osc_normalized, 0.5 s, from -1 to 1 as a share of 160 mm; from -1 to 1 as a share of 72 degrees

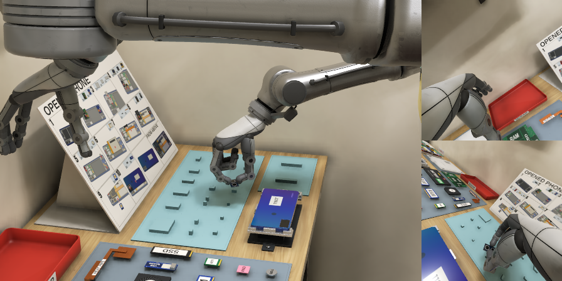R 470 -434 63, -2 14 -99, 92 38 4, 1, tips 18 38 122, 19 64 124, 7 47 76, -11 44 67. L 672 -26 310, 0 0 -100, -100 0 0, 104, tips 9 10 133, 25 -112 135, 6 -113 135, -11 -113 131. Base. Camera 195 876 736, 22 -89 -39, -97 -23 -2

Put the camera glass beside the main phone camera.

[-0.588, 0.518, -0.004, 0.043, -0.007, -0.244, 1.00, 0.000, 0.000, 0.000, 0.000, 0.000, 0.000, 0.000, 0.000, 0.000, 0.000, 0.000, 0.000, 0.002, 0.001, -0.001, 0.000, 0.000, 0.000, -1.00, 0.000, 0.000, 0.000, 0.000, 0.000, 0.000, 0.000, 0.000, 0.000, 0.000, 0.000, 0.000, 0.000, 0.000, 0.000]
